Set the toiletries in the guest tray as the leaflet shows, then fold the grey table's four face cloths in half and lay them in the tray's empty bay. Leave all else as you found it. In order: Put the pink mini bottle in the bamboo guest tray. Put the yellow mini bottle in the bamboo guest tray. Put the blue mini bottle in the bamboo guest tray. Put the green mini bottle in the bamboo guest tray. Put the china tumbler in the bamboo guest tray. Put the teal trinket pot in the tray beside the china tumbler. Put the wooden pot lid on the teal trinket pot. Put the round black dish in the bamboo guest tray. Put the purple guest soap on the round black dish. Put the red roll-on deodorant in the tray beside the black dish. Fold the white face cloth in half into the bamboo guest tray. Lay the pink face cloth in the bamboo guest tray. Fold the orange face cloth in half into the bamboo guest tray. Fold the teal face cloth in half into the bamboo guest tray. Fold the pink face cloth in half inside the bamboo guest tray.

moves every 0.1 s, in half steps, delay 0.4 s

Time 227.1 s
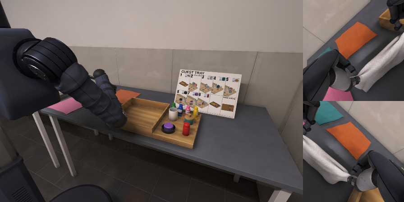C526 R421599477492600503522499598000t516538624i516555625m507545563r490543556l478542551e457587389 L381599496507600495441500420000t516465624i517449625m507455563r489457556l478458551e314596435

R500488500e509490508 L500488500
Re504496503
hold
hold
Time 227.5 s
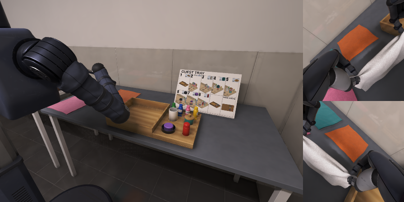C526 R421593477492600502522499598000t516538624i516555625m507545563r490543556l478542551e460584393 L381593496507600495440500420000t516465624i517449625m507455563r489457556l478458551e316595439

hold
hold
hold
hold
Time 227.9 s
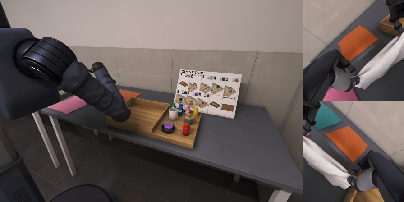C526 R421593477492600502522499598000t516538624i516555625m507545563r490543556l478542551e461583394 L381593496507600495440500420000t516465624i517449625m507455563r489457556l478458551e316595439

hold
hold
hold
hold
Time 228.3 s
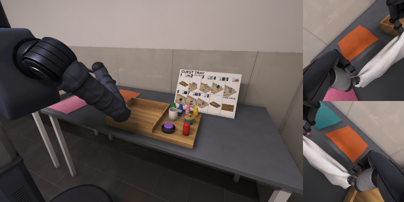C526 R422593477492600502522500598000t516538624i516555625m507545563r490543556l478542551e461583394 L381593496507600495440500420000t516465624i517449625m507455563r489457556l478458551e316595439

hold
hold
hold
hold
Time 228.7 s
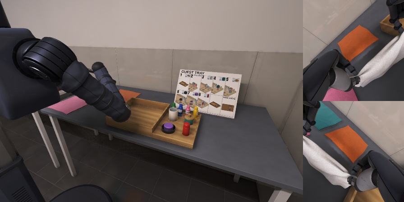C526 R422593477492600502522500598000t516538624i516555625m507545563r490543556l478542551e461583394 L381593496507600495440500420000t516465624i517449625m507455563r489457556l478458551e316595439

hold
hold
hold
hold
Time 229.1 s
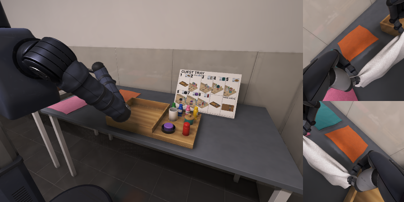C526 R422593477492600502522500598000t516538624i516555625m507545563r490543556l478542551e461583394 L381593496507600495440500420000t516465624i517449625m507455563r489457556l478458551e316595439

hold
hold
hold
hold
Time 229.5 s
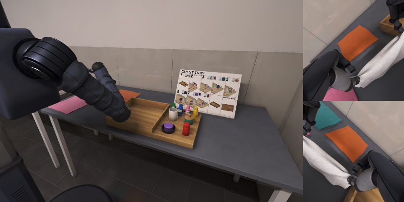C526 R422593477492600502522500598000t516538624i516555625m507545563r490543556l478542551e461583394 L381593496507600495440500420000t516465624i517449625m507455563r489457556l478458551e316595439

R500490498 L502490498500500498500
R503480496502500498500 L503478494502500498500
R505466493507500497500 L506466491507500497500
R513458486509500498500 L513458486509500496500
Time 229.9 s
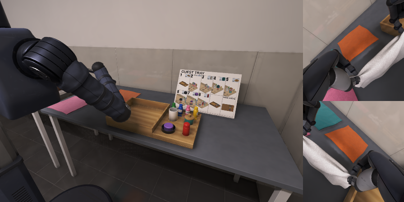C526 R422593477492600502522500598000t516538624i516555625m507545563r490543556l478542551e461583394 L381593496507600495440500420000t516465624i517449625m507455563r489457556l478458551e316595439

R527464474509498498500 L525464476507500497500
R539476462505498497500 L539476464506500499500
R551488454502500498500 L551488452504500499500e519500506
R558496450502500498500 L558494448e514498511
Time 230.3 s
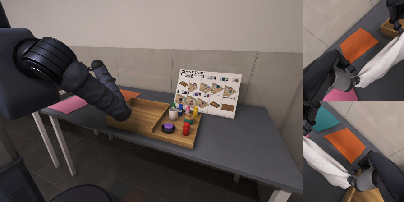C526 R423586476493600506522495597000t516538623i516555625m507545563r490543556l478542551e462582394 L382586494509600499441505420000t516465624i517449625m507455563r489457556l478458551e318595441

R558500448 L558500448e513494517
R556500447 L558500448500500498500e519494516
R558500448502500500500 L558500448502500498500e521492520
R558502448 L558500448e529492518
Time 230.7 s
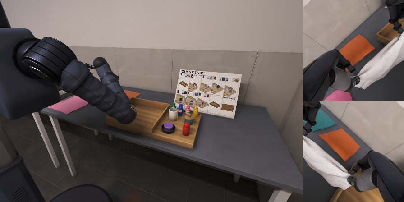C526 R435583465495599510521492597000t516538623i516555625m507545563r490543556l478542551e470582384 L394583484510599502441508420000t516465624i517449625m507455563r489457556l478458551e322595442

R558500448502500498500 L558500448e533488520
R558500448 L559500446500500498500e535484529
R558500448 L558498448502500498500e538480535
R558500448 L558498448e545478533
